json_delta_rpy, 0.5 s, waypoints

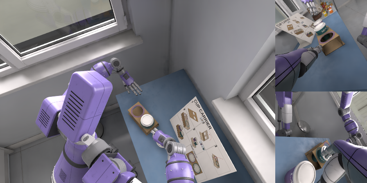R 356 -217 162, 31 5 -95, -16 99 0, 95, tips 15 -8 124, 21 102 125, 4 102 125, -13 103 121. L 503 218 59, 0 -7 -100, 6 100 -7, 29, tips 55 -104 74, 27 -143 97, 4 -153 102, -18 -145 97. Base. Camera 164 -386 1276, 26 39 -88, 68 -72 -12

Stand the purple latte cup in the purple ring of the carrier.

{"right": {"position": {"x": 1.9, "y": -1.2, "z": -24.4}, "rotation": {"roll": -0.2, "pitch": 0.0, "yaw": -0.1}, "grip": 1.00, "thumb": {"thumb_x": 0.0, "thumb_y": -4.0, "thumb_z": -1.0}, "index": {"index_x": 0.0, "index_y": 4.0, "index_z": -1.0}, "middle": {"middle_x": 0.0, "middle_y": 4.0, "middle_z": 0.0}, "ring": {"ring_x": 0.0, "ring_y": 4.0, "ring_z": 0.0}}, "left": {"position": {"x": 0.3, "y": 0.4, "z": -0.1}, "grip": 0.30, "thumb": {"thumb_x": 0.1, "thumb_y": 0.1, "thumb_z": 0.0}, "index": {"index_x": 0.0, "index_y": -0.2, "index_z": 0.8}, "middle": {"middle_x": -0.1, "middle_y": -0.1, "middle_z": -0.2}, "ring": {"ring_x": -0.2, "ring_y": -0.2, "ring_z": -0.3}}, "base": {"forward": -0.6, "left": 0.0, "turn_left": 0.0}}
